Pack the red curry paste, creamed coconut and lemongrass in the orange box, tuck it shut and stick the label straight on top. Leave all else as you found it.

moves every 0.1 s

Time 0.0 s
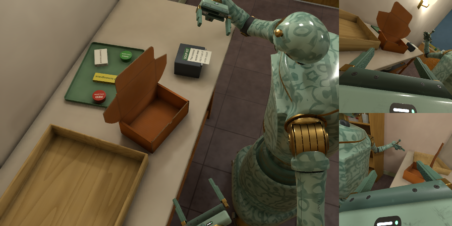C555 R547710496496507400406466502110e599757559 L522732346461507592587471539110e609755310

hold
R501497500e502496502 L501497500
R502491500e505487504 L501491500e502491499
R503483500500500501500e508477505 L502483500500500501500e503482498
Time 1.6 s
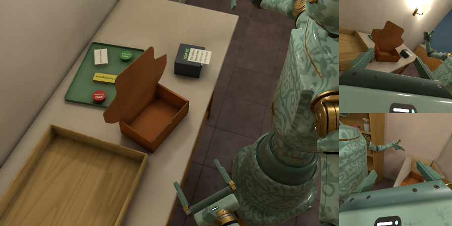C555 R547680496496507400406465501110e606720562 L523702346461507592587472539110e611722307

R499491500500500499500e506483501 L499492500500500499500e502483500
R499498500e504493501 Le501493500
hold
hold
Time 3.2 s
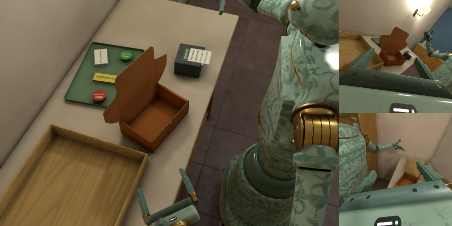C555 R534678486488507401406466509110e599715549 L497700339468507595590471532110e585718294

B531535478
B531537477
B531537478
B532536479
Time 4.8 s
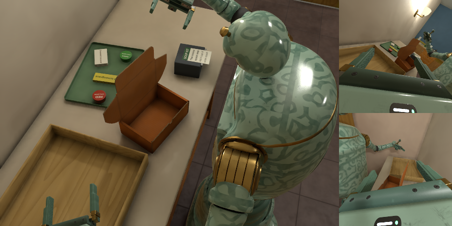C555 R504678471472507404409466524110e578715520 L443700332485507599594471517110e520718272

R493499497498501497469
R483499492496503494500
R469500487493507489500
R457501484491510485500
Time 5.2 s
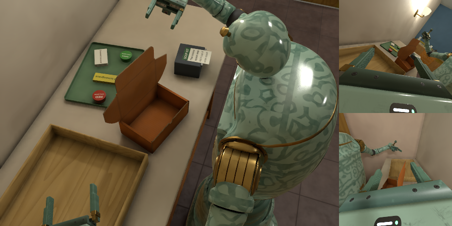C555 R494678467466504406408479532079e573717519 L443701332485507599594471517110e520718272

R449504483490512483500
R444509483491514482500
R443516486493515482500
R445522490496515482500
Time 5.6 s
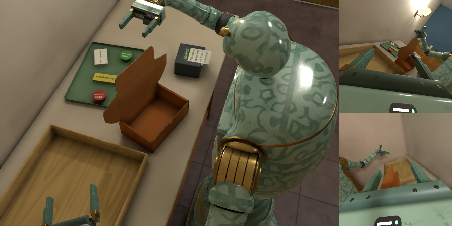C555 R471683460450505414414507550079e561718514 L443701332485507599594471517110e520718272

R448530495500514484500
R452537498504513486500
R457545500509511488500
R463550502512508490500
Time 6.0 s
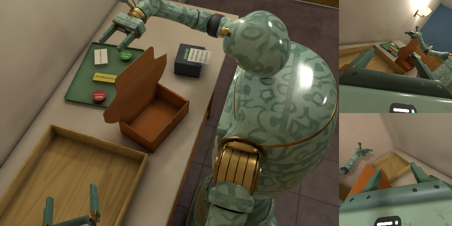C555 R452700459439522424425518564079e552716511 L443701332485507599594471517110e520718272

R468554503515504491500
R472556502518500492500
R476558502520497492500
R480560501521495492500
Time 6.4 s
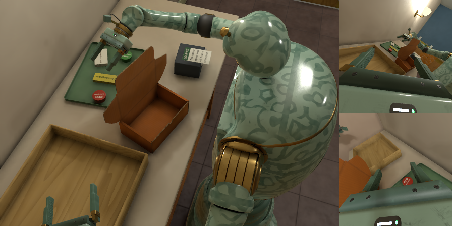C555 R441720460443544430426511567079e543713507 L443701332485507599594471517110e520718272

R484558500521493493500
R487552499520492493500
R491538499515493494500
R494524499510496496500
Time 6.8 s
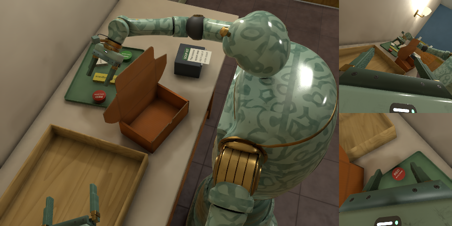C555 R435743459457567440419501559079e532709499 L443701332485507599594471517110e520718272

R498511500505498499500
R500503500
hold
hold
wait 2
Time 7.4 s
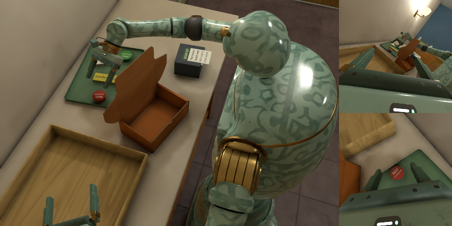C555 R435745459458569441419500558079e530708497 L443701332485507599594471517110e520718272

R501504500500500499496
R500510498
R500519496
R500525496500500500496
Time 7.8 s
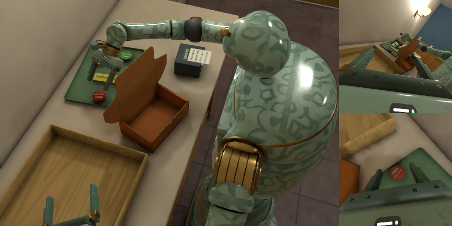C555 R435749458459570441418500558075e530710496 L443701332485507599594471517110e520718272

R500527496500501500500
R499525496500501500496
R498521496
R498517497
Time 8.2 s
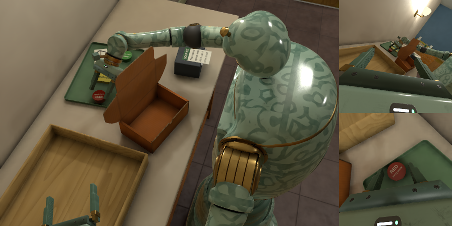C555 R435760457458570442419501558067e529714492 L443701332485507599594471517110e520718272

R499511498
R500507500
hold
hold
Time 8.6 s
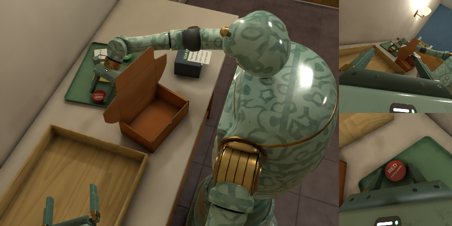C555 R434764457458570442419500559067e529715491 L443701332485507599594471517110e520718272

hold
R501500499500500500496
hold
R500500500500500500496
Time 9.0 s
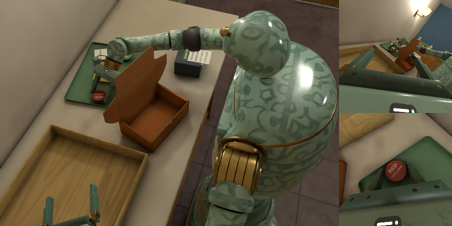C555 R434764456458570442419501559063e529716491 L443701332485507599594471517110e520718272

hold
R500499500500500500496
hold
R501499500500500500496
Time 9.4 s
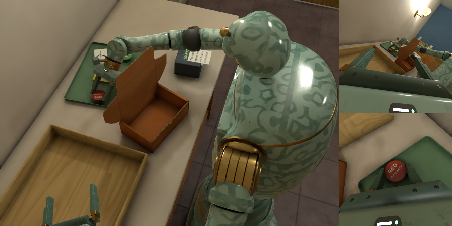C555 R434764456458570442419501559055e529715490 L443701332485507599594471517110e520718272

hold
hold
hold
R500500500500500500496
hold
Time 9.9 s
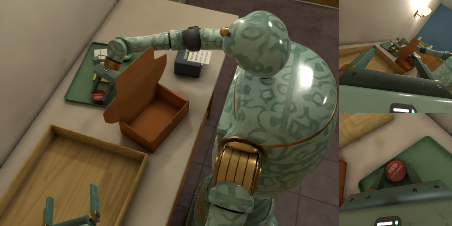C555 R434764456458570442419501559053e529715490 L443700332485507599594471517110e520718272

hold
R501494500
R501487499e502500503
R502475499
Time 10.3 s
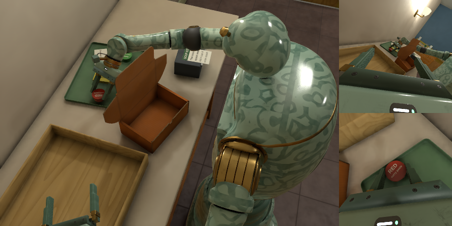C555 R434760456458570442419501559053e529715491 L443701332485507599594471517110e520718272

R504465498
R507453497500499501500
R511446495
R514443493
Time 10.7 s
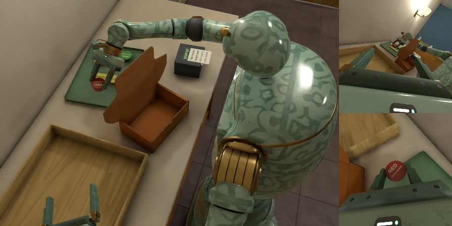C555 R437740455458569442419500558053e531709498 L443701332485507599594471517110e520718272

R516442491
R518442489500500501500
R519443488
R521444487
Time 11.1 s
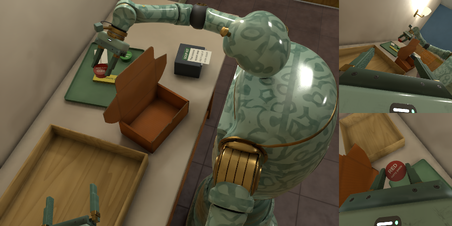C555 R445716450457569442419499559053e534700505 L443701332485507599594471517110e520718272

R523445486500499500500
R526447483
R529450481e502482505
R533454477
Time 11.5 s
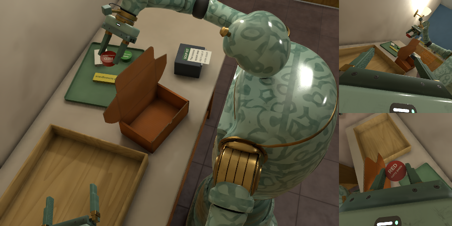C555 R454697444457569442419498559053e535690508 L443701332485507599594471517110e520718272

R535460474500499501500
R539471471
R542483468500500500500
R541501467
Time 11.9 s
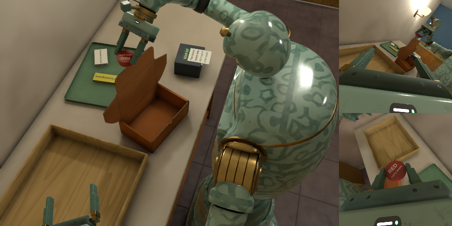C555 R472684430456569443419497559053e535685509 L443701332485507599594471517110e520718272

R536518468
R529535472499500499500
R522547477
R515554482
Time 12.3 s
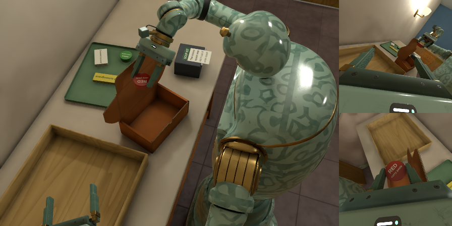C555 R483700419456569442419498559053e536693509 L443701332485507599594471517110e520718272

R509556486500500499500
R504558490
R500558492500501499500
R498556495
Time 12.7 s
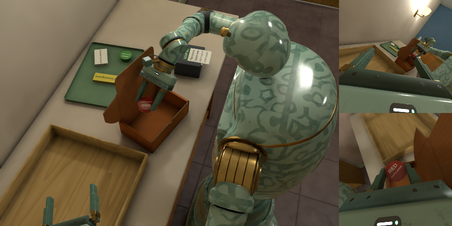C555 R484725415457569442420499560053e540707507 L443701332485507599594471517110e520718272

R497552497
R497539498
R498525499
R499511500
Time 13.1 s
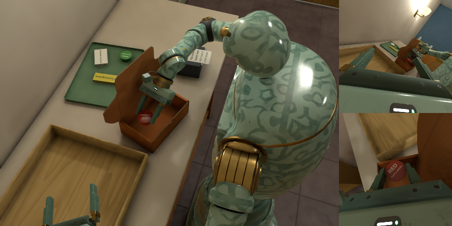C555 R483740414457569442420499560053e544717506 L443701332485507599594471517110e520718272

hold
hold
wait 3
R500498500
hold
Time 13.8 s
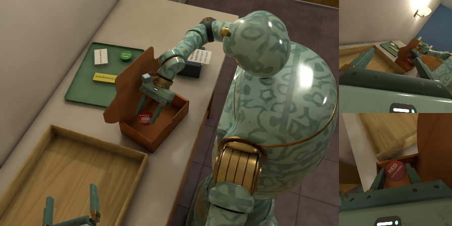C555 R483740414457569443420499560053e544717506 L443701332485507599594471517110e520718272

hold
hold
R501506499
R501513499
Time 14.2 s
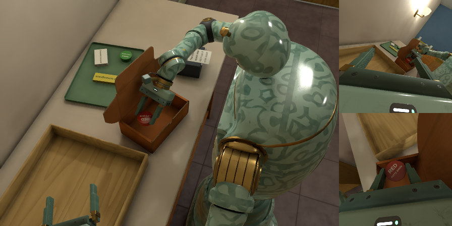C555 R483742414457569443420499560053e545717505 L443701332485507599594471517110e520718272

R500524499499500499500
R500533499
R501538499
R501537499500501500500
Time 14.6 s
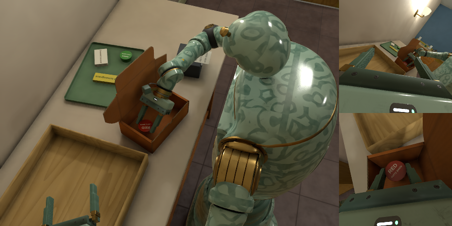C555 R483753413457569442420501560053e548724504 L443701332485507599594471517110e520718272

R501531500
R500522500
R500513500
R501507500500500500513
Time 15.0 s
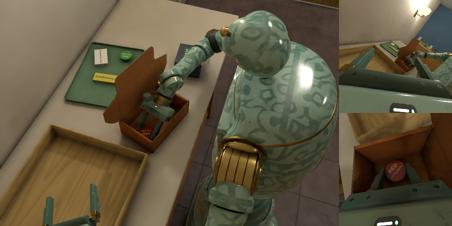C555 R483764413457569442420500560054e551728502 L443700332485507599594471517110e520718272

R501504501
hold
hold
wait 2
R500493500
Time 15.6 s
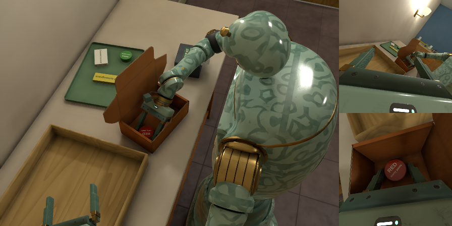C555 R483765413457569442420501560066e552729502 L443701332485507599594471517110e520718272

R500484500
R501472500
R501461500
R501453501
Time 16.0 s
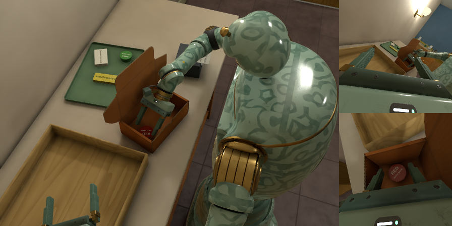C555 R483754413457569442420501560066e549724503 L443701332485507599594471517110e520718272

R503450502501499500500
R507447505
R510445507501498499500
R511444509502498498500
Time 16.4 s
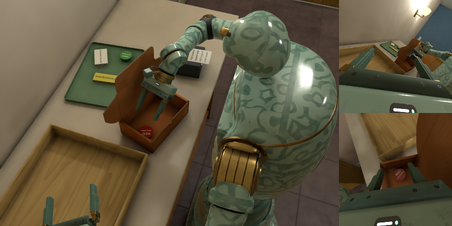C555 R485732415458570443420500559066e543713507 L443701332485507599594471517110e520718272

R511443512502498497500
R509442514502498497500
R507443516502499497500
R502444520501501496500
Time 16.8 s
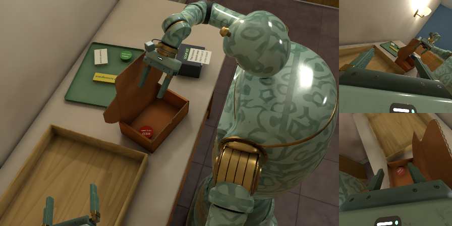C555 R489708421462574444419501558066e540697511 L443701332485507599594471517110e520718272

R497446524501502495500
R489452529502505495500
R482461534502509494500
R473476539502513494500
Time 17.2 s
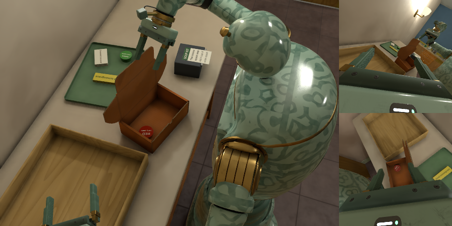C555 R486689431463577448422505563066e540682513 L443701332485507599594471517110e520718272

R466492541502515493500
R462509541503518494500
R462523540503520494500
R464534537503521495500
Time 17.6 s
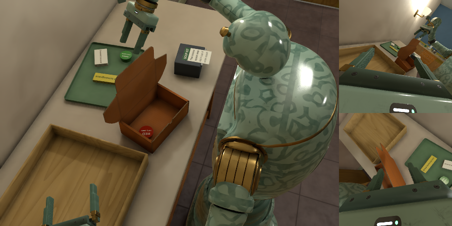C555 R470690451460583461442510581066e541678513 L443701332485507599594471517110e520718272

R466541534503520496500
R469546531504520497500
R472549529504520497500
R475551527504520497500
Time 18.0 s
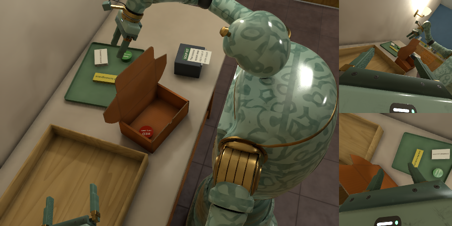C555 R458705463457587475465510593066e539684512 L443701332485507599594471517110e520718272

R477553526504520497500e492522492
R480555525504520497500e493525491
R483556523504520497500
R485555521504518497500
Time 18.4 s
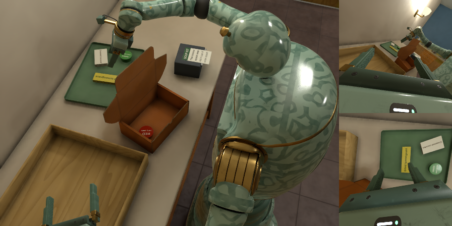C555 R448730475457590494497505600066e536693509 L443700332485507599594471517110e520718272

R487551519504517498500
R491538514504513499500
R495525508503508499500
R498512503
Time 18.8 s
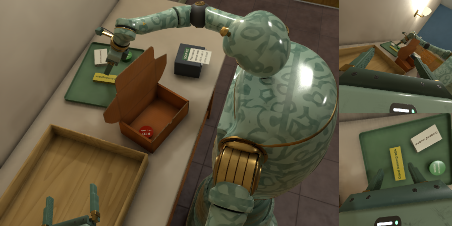C555 R444745481460591505515501599066e534699505 L443701332485507599594471517110e520718272

hold
hold
hold
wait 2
R500504500500501500496
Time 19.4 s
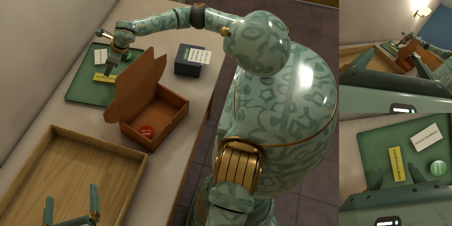C555 R444747482460591507516500599066e533700504 L443701332485507599594471517110e520718272

R499510501
R497518502500501500497
R495523502
R495526502500501501496
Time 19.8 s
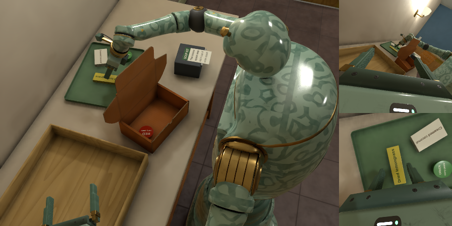C555 R443755482460592507518500598060e533703503 L443701332485507599594471517110e520718272

R496524501
R497521501
R497516501
R498511500
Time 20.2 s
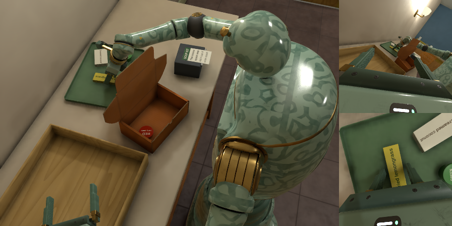C555 R441764483460591508518500598056e532708500 L443701332485507599594471517110e520718272

R499505500
R500502500500500500497
hold
hold
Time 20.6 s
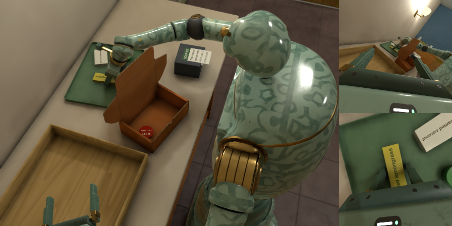C555 R441765483460591508518500598056e532709499 L443701332485507599594471517110e520718272

R500500500500500500496
hold
R500500500500500500496
hold
